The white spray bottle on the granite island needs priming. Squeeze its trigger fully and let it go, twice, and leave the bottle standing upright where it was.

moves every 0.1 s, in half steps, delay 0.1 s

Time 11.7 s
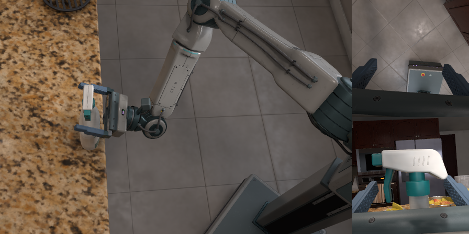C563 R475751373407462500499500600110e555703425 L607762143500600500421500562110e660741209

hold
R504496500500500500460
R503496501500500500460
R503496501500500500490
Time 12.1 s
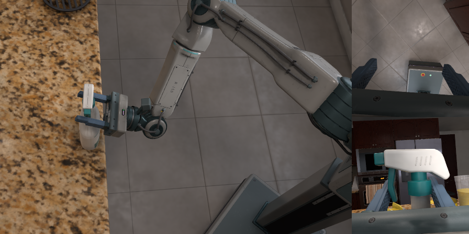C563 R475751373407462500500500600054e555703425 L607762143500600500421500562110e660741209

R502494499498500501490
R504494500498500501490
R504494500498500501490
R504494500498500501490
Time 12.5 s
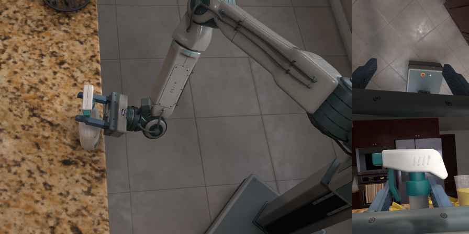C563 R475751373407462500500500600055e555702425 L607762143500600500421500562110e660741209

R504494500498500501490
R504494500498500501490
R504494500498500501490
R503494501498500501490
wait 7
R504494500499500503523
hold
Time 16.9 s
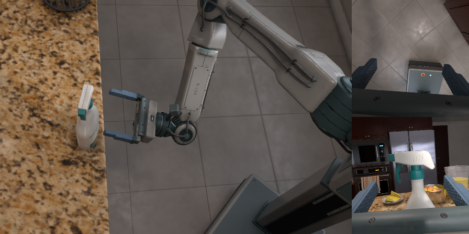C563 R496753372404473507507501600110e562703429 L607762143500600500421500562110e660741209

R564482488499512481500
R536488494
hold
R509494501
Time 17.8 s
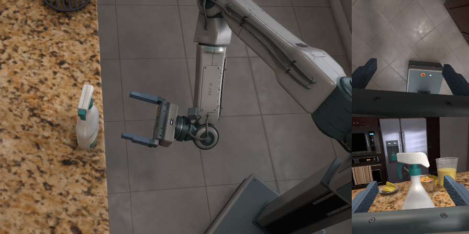C563 R506751370402484514514501599110e560699430 L607762143500600500421500562110e660741209

R502498499
hold
hold
hold
hold
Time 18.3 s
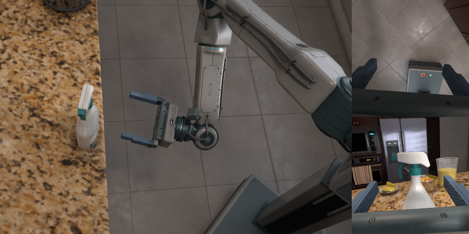C563 R506751370402484514514501599110e561700430 L607762143500600500421500562110e660741209

hold
hold
hold
hold
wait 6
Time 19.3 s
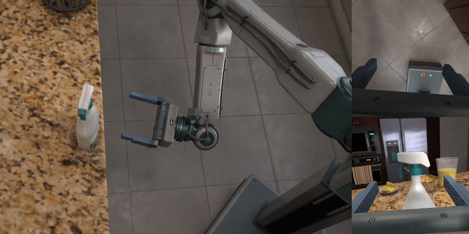C563 R506751370402484514514501599110e561700430 L607762143500600500421500562110e660741209

hold
hold
hold
hold
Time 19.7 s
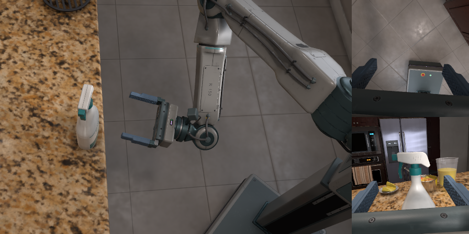C563 R506751370402484514514501599110e561700430 L607762143500600500421500562110e660741209

done
